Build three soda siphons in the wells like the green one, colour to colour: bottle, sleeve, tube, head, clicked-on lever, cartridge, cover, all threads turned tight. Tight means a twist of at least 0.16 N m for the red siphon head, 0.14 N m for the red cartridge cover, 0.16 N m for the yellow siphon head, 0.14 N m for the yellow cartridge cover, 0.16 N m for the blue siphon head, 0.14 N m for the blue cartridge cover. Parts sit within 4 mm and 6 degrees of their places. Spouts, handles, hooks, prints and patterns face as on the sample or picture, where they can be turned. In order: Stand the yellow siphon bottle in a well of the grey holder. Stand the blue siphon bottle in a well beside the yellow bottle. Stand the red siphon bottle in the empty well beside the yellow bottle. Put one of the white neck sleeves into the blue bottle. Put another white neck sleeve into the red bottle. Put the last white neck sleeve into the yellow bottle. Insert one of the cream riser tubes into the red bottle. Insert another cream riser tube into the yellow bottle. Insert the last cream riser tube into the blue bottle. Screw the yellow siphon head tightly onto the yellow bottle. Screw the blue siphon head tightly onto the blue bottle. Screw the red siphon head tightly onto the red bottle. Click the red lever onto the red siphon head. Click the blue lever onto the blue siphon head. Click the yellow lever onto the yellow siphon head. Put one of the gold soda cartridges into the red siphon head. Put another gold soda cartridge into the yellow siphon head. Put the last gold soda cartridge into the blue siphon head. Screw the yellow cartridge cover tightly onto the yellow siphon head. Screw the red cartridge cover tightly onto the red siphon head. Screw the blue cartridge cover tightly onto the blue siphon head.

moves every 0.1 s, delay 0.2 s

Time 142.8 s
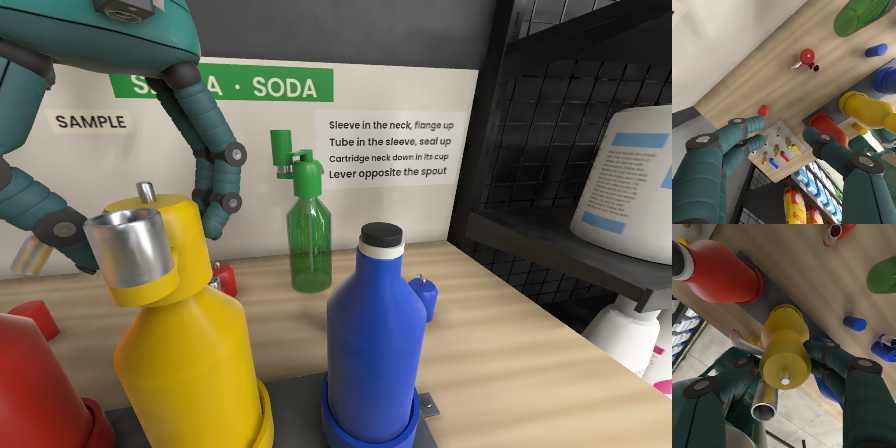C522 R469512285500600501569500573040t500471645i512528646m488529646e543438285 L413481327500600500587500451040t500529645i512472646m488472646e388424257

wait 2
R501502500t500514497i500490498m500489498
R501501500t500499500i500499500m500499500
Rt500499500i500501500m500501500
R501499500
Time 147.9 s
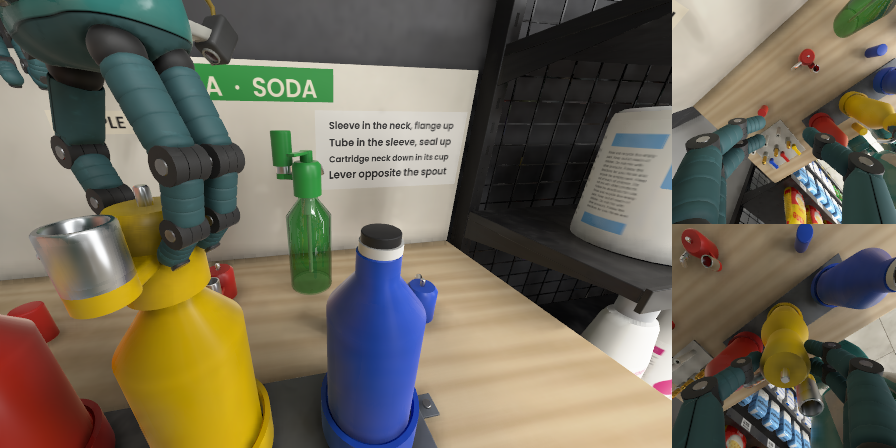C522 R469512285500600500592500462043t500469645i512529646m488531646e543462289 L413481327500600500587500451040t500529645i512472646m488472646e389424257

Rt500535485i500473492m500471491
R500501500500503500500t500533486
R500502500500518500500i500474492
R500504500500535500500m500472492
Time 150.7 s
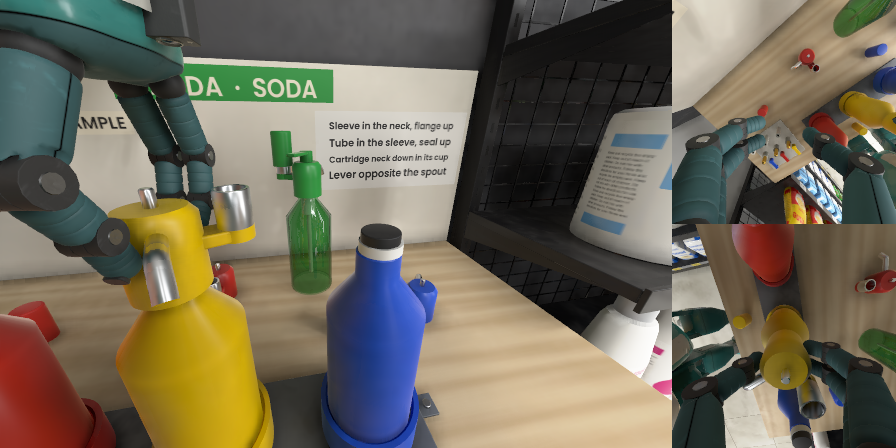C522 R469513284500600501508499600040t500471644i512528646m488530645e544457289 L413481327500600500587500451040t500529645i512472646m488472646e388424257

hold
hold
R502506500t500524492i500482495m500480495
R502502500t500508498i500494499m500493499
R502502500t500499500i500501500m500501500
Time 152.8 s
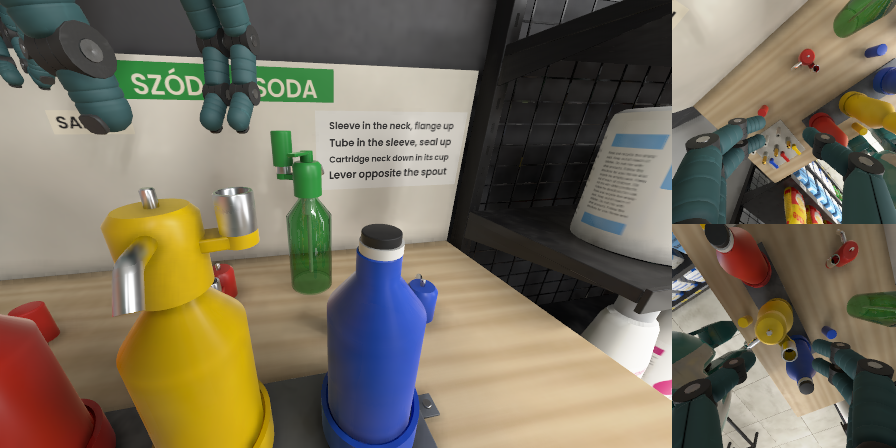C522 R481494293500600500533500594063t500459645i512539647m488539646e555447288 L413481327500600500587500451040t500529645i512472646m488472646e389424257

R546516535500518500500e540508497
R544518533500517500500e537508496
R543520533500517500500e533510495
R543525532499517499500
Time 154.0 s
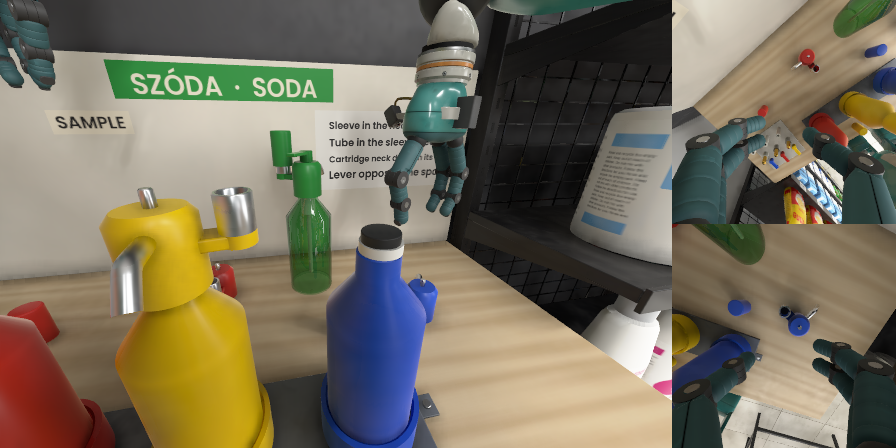C522 R531531330500600500585501553063t500459645i512540647m488539646e589467283 L413481327500600500587500451040t500529645i512472646m488472646e388424257

R504534503501502500500
R501520501
R500510500
hold
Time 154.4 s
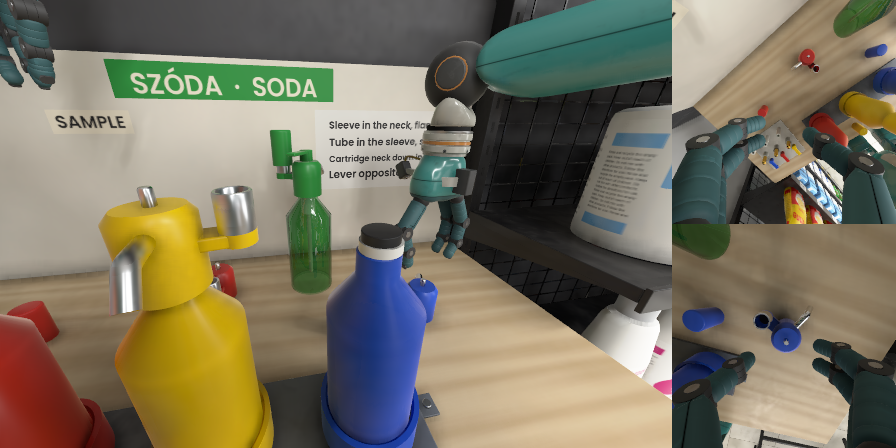C522 R534545332500600500587500550063t500459645i512540647m488539646e589475283 L413481327500600500587500451040t500529645i512472646m488472646e388424257

R500501500
R500501500
hold
hold
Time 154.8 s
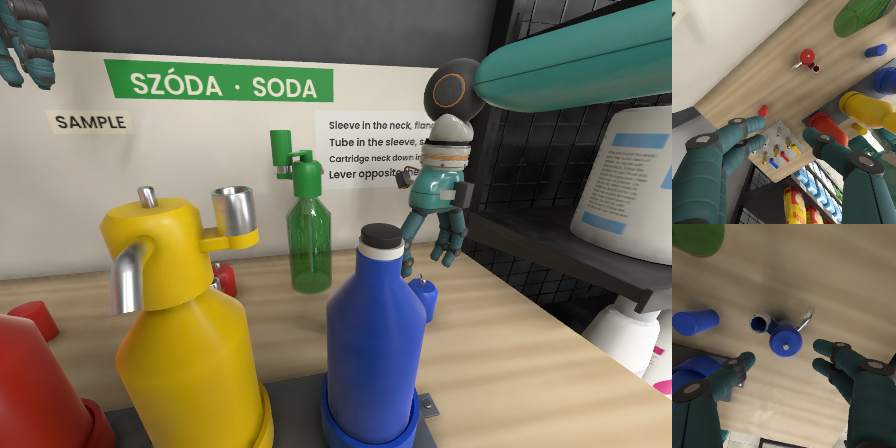C522 R533547332500600500587500550063t500459645i512540647m488539646e589475283 L413481327500600500587500451040t500529645i512472646m488472646e389424257

R500506500500504500500
R501515501500509499500
R501522501499509499500
R500524501
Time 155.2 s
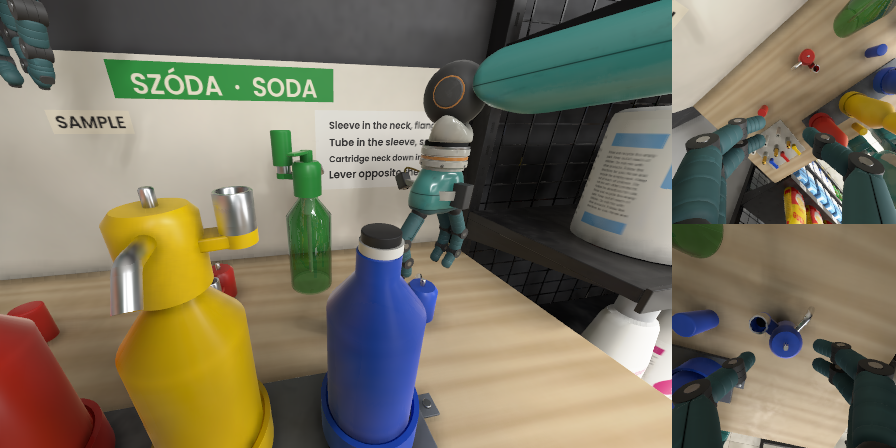C522 R533549332500600500589500546063t500459645i512540647m488539646e589477283 L413481327500600500587500451040t500529645i512472646m488472646e389424257

R500524500
R501523499t500502500i500498500m500498500
R500517500t500510500i500490500m500490500
R499509500t500512500i500488500m500488500
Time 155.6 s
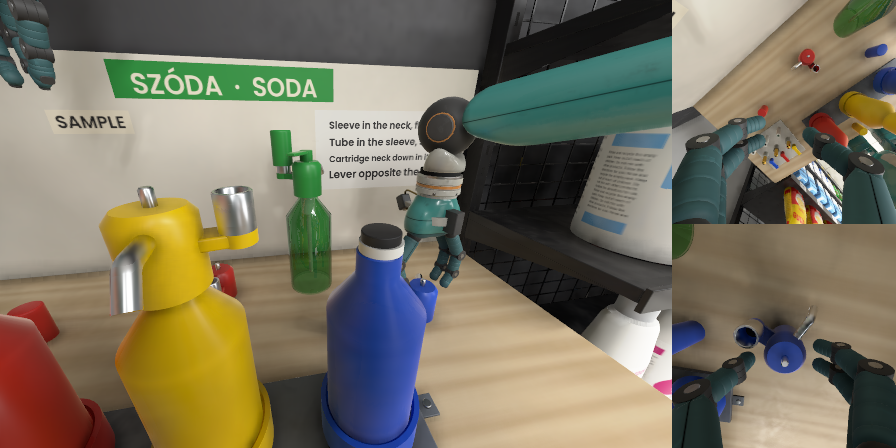C522 R534559332501600500591500541063t500459645i512540647m488539646e587483283 L413481327500600500587500451040t500529645i512472646m488472646e389424257

Rt500501500i500499500m500499500
R501501500t500511498i500492499m500492499
Rt500522493i500483496m500483496
R500500500t500535486i500473491m500472491
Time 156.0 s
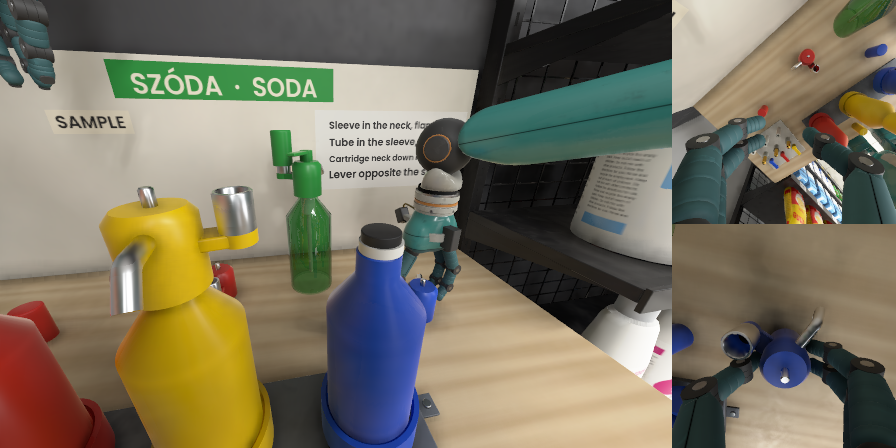C522 R534562332501600500591500541047t500468645i512532647m488532647e586484283 L413481327500600500587500451040t500529645i512472646m488472646e389424257

Ri500475492
Ri500475492m500473491
Rt500531488m500474492
Rt500530488i500476492
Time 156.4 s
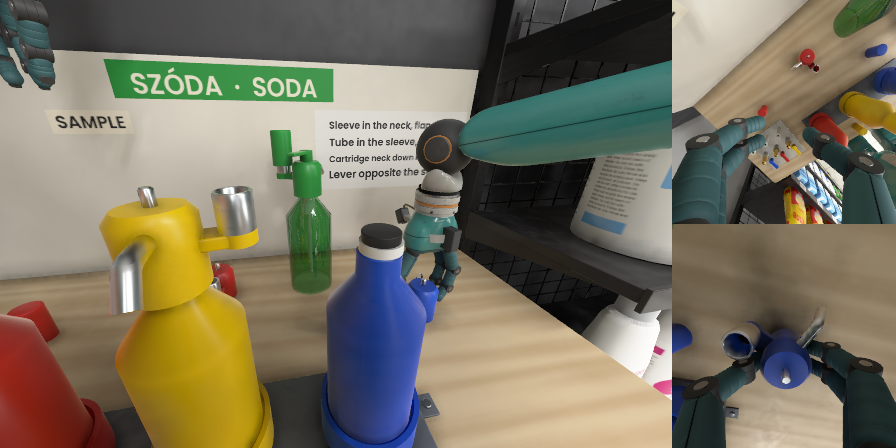C522 R534562332501600500591500541041t500471644i512529646m488530646e586484283 L413481327500600500587500451040t500529645i512472646m488472646e388424257

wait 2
R500490500t500529489i500477493e503491501
R500478500m500475492e505485501
R500465500500499500500e506480501
R499458498500497500500e506478500
R498452497500492500500e507475500
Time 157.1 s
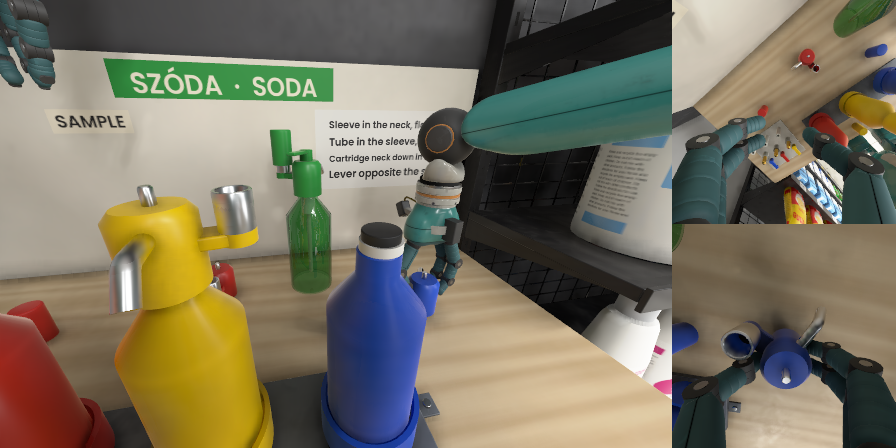C522 R534556332500600500591500541041t500471644i512529646m488530646e588479283 L413481327500600500587500451040t500529645i512472646m488472646e388424257

R496449495500486500500e505474500
R494450492500479500500e504474500
R493449490500472500500e502474499
R491455487500464500500e500478500
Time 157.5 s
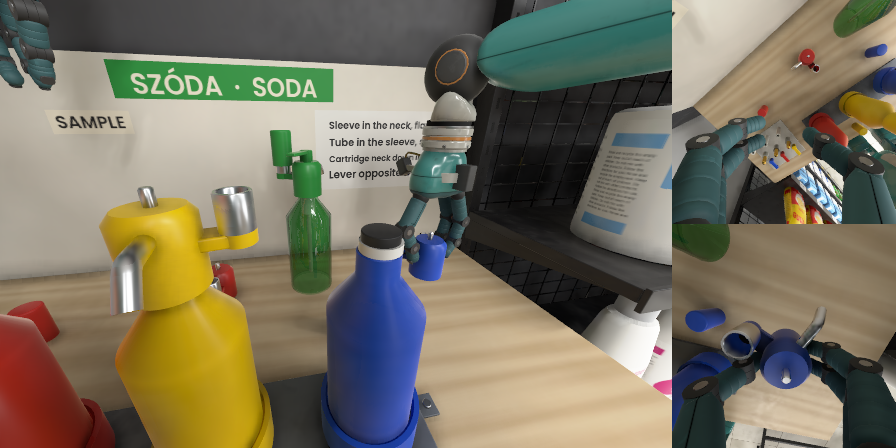C522 R532533330500600501581499559041t500471644i512529646m488530646e590468283 L413481327500600500587500451040t500529645i512472646m488472646e389424257

R489459486500458500500e499480500
R489468485500456500500e498485500
R489472486500454500500e497487500
R489478485500455500500e497490501
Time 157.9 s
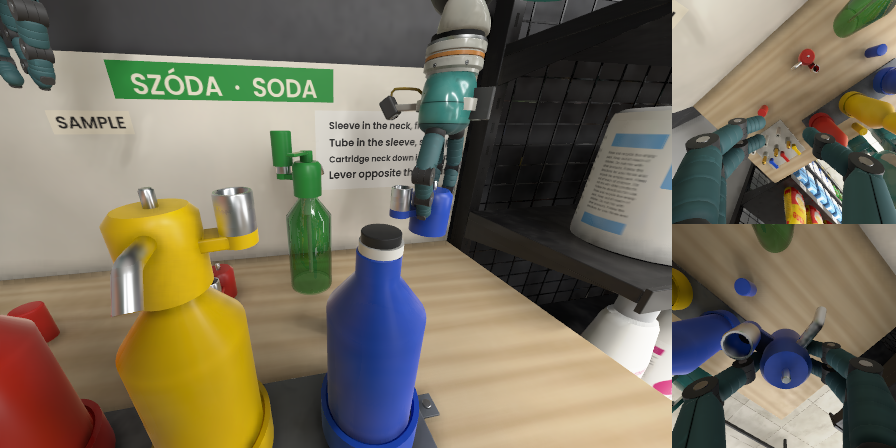C522 R528517325500600500543500590041t500471644i512529646m488530646e590459283 L413481328500600500587500451040t500529645i512472646m488472646e389424257

R488482484500455500500e496493501
R489484485500455500500e496494501
R489486485500454500500e495494501
R489492484500454500500
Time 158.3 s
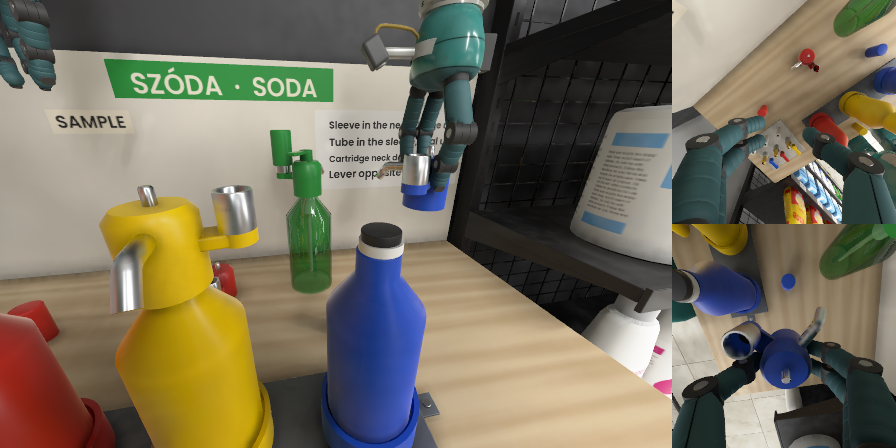C522 R524508319500600501477500597041t500471644i512529646m488530646e589455283 L413481327500600500587500451040t500529645i512472646m488472646e389424257

R488491486500455500500
R488491486500455500500
R488493485500454500500
R489494484500454500500
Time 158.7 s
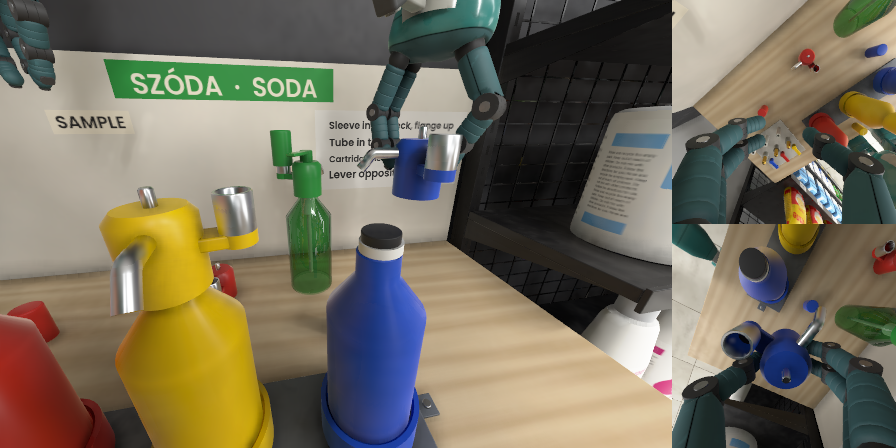C522 R519503312500600500421500562041t500471644i512529646m488530646e587455284 L413481327500600500587500451040t500529645i512472646m488472646e389424257

R489494485500455500500e494497502
R489494485500455500500e494497502
R489494485500455500500e493499502
R489495485500455500500e492501503
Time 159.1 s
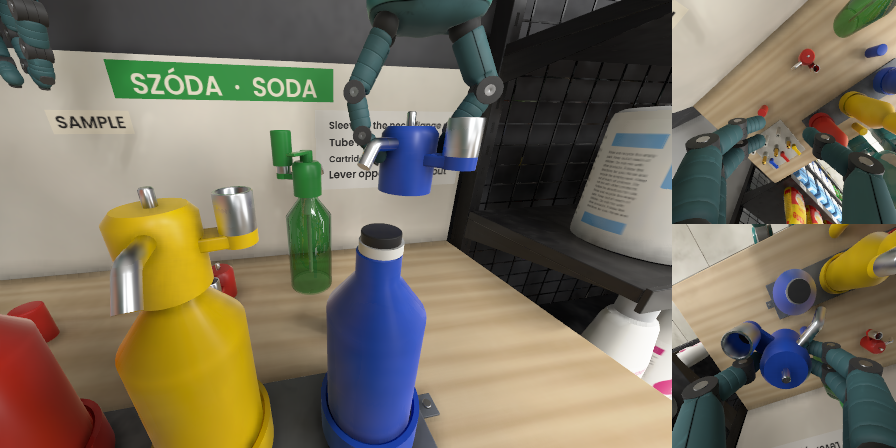C522 R514501306500600500400500498041t500471644i512529646m488530646e584455285 L413481327500600500587500451040t500529645i512472646m488472646e389424257

R489495485500454500500e492500503
R489496485500454500500e493492501
R488494485500455500500e493488500
R488495484500455500500e491493501
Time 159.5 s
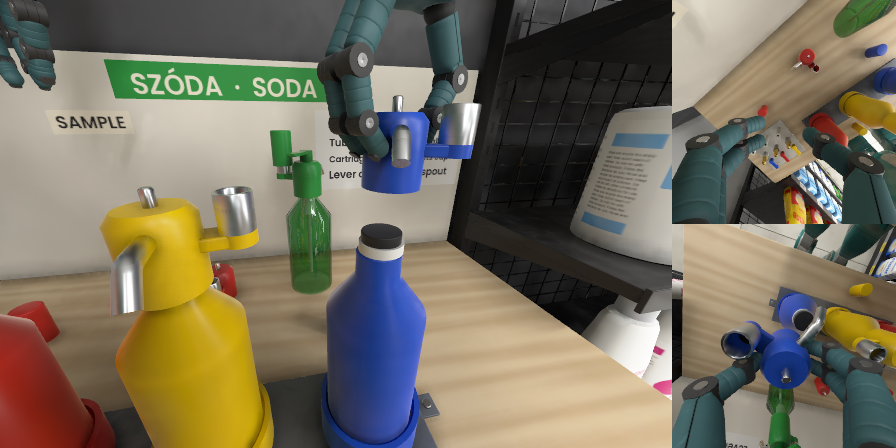C522 R509499299500600500423500436041t500471644i512529646m488530646e581454286 L413481327500600500587500451040t500529645i512472646m488472646e389424257

R489498485500455500500e491501503
R490498487500458501500e491503503
R491500488500463500500
R495501492500477500500
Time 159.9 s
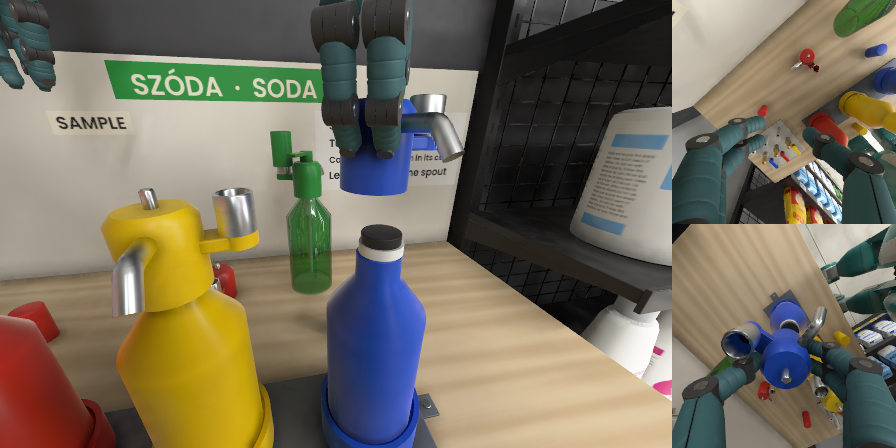C522 R504497293500600500479500402041t500471644i512529646m488530646e577453287 L413481327500600500587500451040t500529645i512472646m488472646e389424257

R497501497500490500500
R499501500500497500500
hold
hold
